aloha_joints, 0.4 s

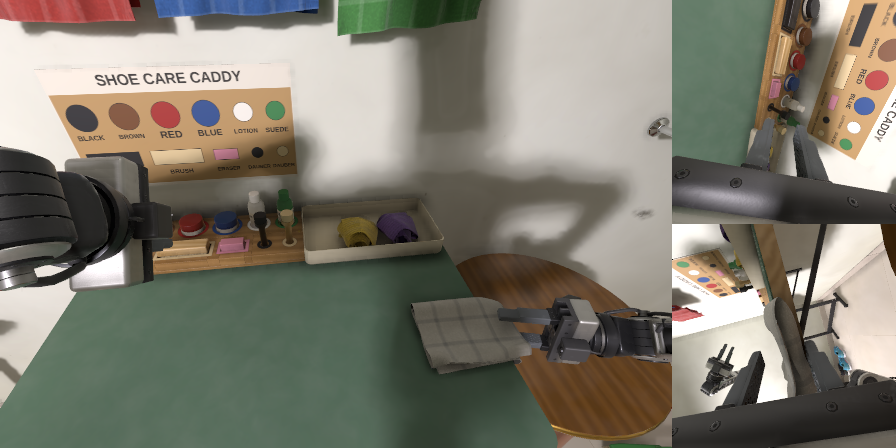R joints 59 63 -120 55 27 81 -54, 413 -360 785, 38 92 -14, -6 -13 -99, 48. L joints 78 46 -71 134 -138 94 -14, 464 140 1027, 76 -3 -64, 64 -3 77, 24. Torso joints 378. Base. Head -10 37. Camera 126 -15 1265, 79 -14 -60, -17 -98 0
[1.370, 0.809, -1.235, 2.332, -2.408, 1.638, -0.252, 0.22, 1.025, 1.095, -2.099, 0.963, 0.479, 1.418, -0.944, 0.44, 0.378, 0.000, 0.000, 0.000, -0.174, 0.646]

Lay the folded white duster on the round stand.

[1.370, 0.809, -1.235, 2.332, -2.408, 1.638, -0.252, 0.22, 1.025, 1.094, -2.099, 0.962, 0.479, 1.418, -0.943, 0.34, 0.378, 0.000, 0.000, 0.000, -0.174, 0.646]
